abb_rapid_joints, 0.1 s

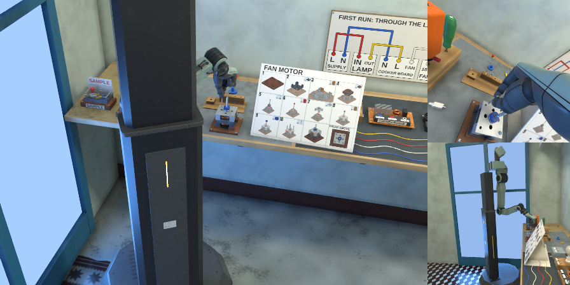R joints 71 -12 122 21 -74 -31, 293 -340 144, 6 -4 -100, 77 -63 7, 0, tips 20 46 148, 22 65 149, 8 54 77, -13 52 68. Torso joints 777. Base. Camera -1432 219 1183, 78 -24 -58, -28 -96 1
MoveAbsJ [71.1,-12.4,122.0,21.5,-74.4,-30.6], vmax, fine, tool0;
g_MoveTo 0.0;
Set_thumb [19.8,46.0,148.2];
Set_index [22.3,65.0,149.5];
Set_middle [8.0,54.2,77.0];
Set_ring [-13.4,51.7,68.3];
Set_torso [776.8];
Set_base [0.0,0.0,0.0];

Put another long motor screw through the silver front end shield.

MoveAbsJ [71.2,-12.5,121.6,21.5,-74.2,-30.8], vmax, fine, tool0;
Set_thumb [20.6,51.6,146.1];
Set_index [22.9,60.6,148.0];
Set_middle [8.0,53.3,77.4];
Set_ring [-13.4,51.8,68.3];
